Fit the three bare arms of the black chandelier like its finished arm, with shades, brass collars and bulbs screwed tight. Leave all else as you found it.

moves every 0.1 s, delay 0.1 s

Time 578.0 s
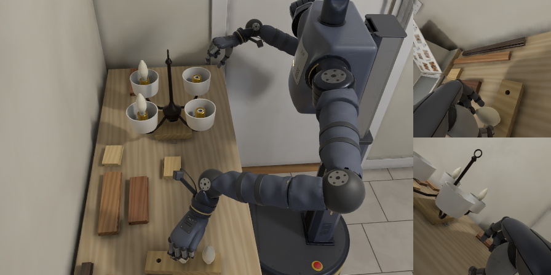C544 R507733604452585477423447464032t515514624i515579626m506544574r490540566l479539560e620730612 L485742393500600500563500578020t515478624i515428625m506457574r490460567l478461560e571667383

Lt500496500i500504500
Li500504500
Lt500496500i500504500
Lt500501500i499500500
Lt500495499i500505499m500500499r500500499l501500499
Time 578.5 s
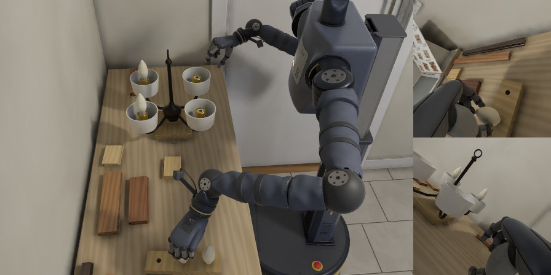C544 R507733604452585477423447464032t515514624i515579626m506544574r490540566l479539560e620730612 L485742393500600500563500578015t515474625i515432626m506457574r490460567l478461560e571667383

Lt501490497i502510497m500500497r500500497l501500497
Lt501486496i502514496
Lm500500497r500500497l501500497
Lt501487497m500500497r500500497l501500497
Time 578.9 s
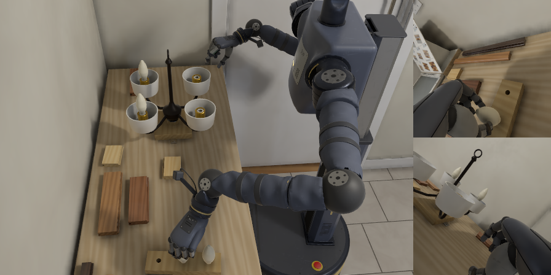C544 R507733604452585477423447464032t515514624i515579626m506544574r490540566l479539560e620730612 L485742393500600500563500578013t515473624i515434625m507457571r490460564l479461557e571667383

Lm500500497r500500497
L500496500m500500497r500500497l500500498
L500488500m500500497r500500497l500500498
L500478501
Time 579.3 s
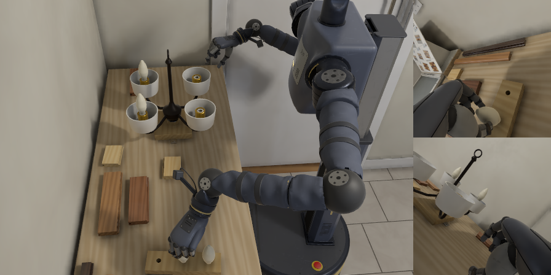C544 R507733604452585477423447464032t515514624i515579626m506544574r490540566l479539560e620730612 L484740393500600500563500578013t515473624i515434625m507456568r490460560l479461554e572666383

L501468501m500500497r500499497l500499498
L500460503500503500500
L500454508500508500500
L501450512500511500500m500499498r499499499l500499499
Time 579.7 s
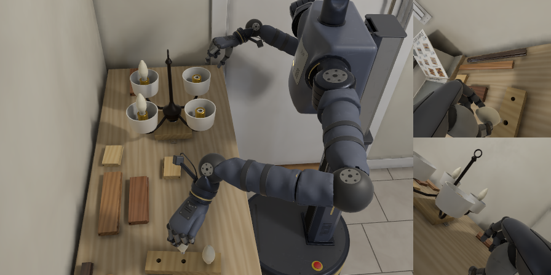C544 R507733604452585477423447464032t515514624i515579626m506544574r490540566l479539560e620730612 L485723394500600500567500574013t515473624i515434625m507456565r490460557l479460552e576664382

L501449515500512500500
L500450516500513500500
L500450518500513499500i502513497m500499499r500498499l500499499
L500453522500512499500
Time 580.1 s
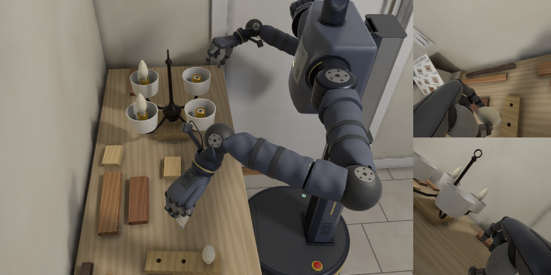C544 R507733604452585477423447464032t515514624i515579626m506544574r490540566l479539560e620730612 L485701401500600499580500560013t515473624i515434625m507455563r490459556l478459551e578663382

L501458531501512500500
L501468538501513500500
L501479541500515500500
L502487545500516500500e484493504
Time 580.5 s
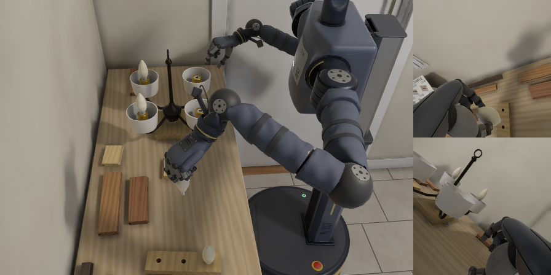C544 R507733604452585477423447464032t515514624i515579626m506544574r490540566l479539560e620730612 L485687417500600500591500542013t515473624i515434625m507455562r490457556l478458551e572661383

L502493550500515500500e480491505
L502496553500513500500e474491507
L502497553501513499500
L501496553501513499500
